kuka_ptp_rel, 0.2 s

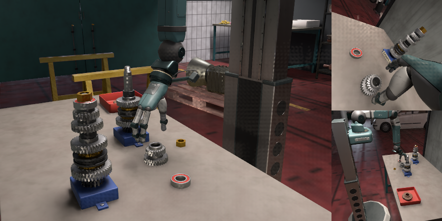R joints -18 83 95 -34 0, 539 172 866, 0 0 -100, 95 31 0, 84, tips 15 -2 124, 21 96 126, 4 96 125. Torso joints 936. Base. Camera 983 873 1201, -54 -78 -31, -82 58 -2

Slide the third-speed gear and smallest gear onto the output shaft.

PTP_REL {A1 -0.44, A2 3.05, A3 -3.07, A4 0.03, A5 -0.05}
GRIP(84.5)
